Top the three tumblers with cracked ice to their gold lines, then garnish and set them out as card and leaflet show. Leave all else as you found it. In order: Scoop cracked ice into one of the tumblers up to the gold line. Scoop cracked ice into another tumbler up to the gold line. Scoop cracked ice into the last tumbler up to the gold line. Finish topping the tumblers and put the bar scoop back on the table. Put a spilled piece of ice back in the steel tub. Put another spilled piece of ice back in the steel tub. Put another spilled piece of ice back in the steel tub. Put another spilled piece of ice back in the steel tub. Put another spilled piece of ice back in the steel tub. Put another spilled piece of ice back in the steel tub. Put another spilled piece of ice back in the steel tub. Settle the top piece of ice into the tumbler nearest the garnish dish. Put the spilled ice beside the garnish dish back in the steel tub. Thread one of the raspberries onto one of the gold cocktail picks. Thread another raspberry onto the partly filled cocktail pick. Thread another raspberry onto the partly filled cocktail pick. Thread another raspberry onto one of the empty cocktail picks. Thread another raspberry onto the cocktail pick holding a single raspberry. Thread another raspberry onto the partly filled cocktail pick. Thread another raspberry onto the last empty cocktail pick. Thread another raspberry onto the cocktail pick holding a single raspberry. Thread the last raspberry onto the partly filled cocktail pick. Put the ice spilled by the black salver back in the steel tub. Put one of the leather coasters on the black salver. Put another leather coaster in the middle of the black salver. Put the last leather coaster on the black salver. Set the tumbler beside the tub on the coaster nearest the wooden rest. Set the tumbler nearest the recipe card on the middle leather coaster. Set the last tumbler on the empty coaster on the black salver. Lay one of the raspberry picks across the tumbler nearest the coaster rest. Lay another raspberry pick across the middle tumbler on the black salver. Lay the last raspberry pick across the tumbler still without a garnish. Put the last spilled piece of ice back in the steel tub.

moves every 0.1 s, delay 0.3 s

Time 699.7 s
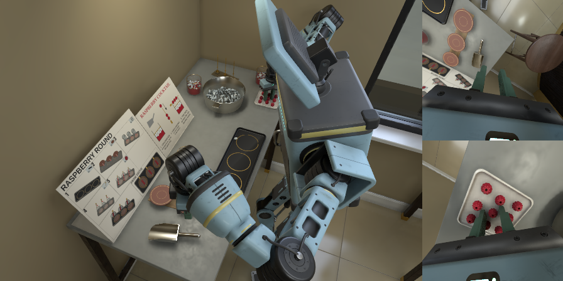C547 R579774580500600500407500463028e627660577 L485700364500600500500500400028e539665313

R500500500500500500497
hold
R500500500500500500497
hold
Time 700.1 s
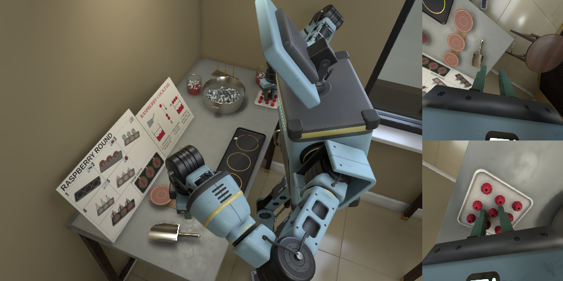C547 R579774580500600500407500463025e627660577 L485700364500600500500500400028e540665313

R500500500500500500497
hold
hold
hold
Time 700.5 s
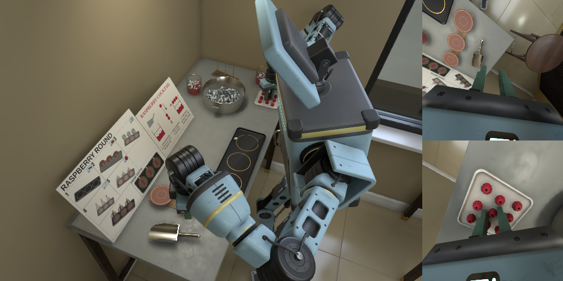C547 R579774580500600500407500463020e627660577 L485700364500600500500500400028e540665313

R500495500500500500497
R499490501
R495483505500502500500
R488478511499504500500
R480476520499506501500
R472476526499509501500e496503504
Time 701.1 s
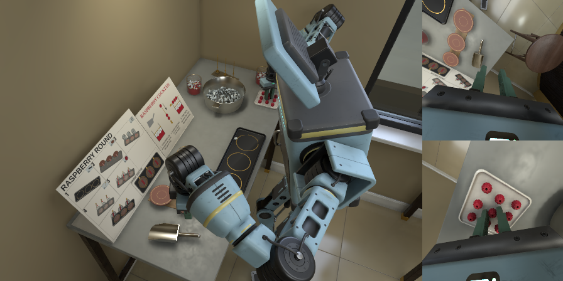C547 R578772580500600500407500463019e628659577 L485700364500600500500500400028e539665313

R468475528498510500500e492508508
R467475529498511500500
R466474528499511501500
R466473527500511501500
